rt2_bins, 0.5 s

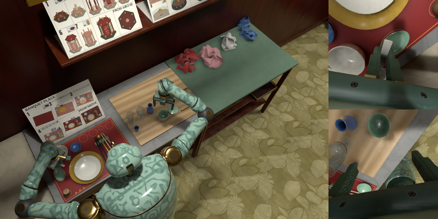R 413 -416 233, 1 0 -100, -76 -66 -1, 99. L 499 262 106, 0 0 -100, -51 86 0, 11. Base. Camera -292 161 1627, 41 -34 -84, -60 -80 3

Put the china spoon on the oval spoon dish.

0 128 128 128 128 128 128 27 102 147 115 127 129 57 254 128 128 128
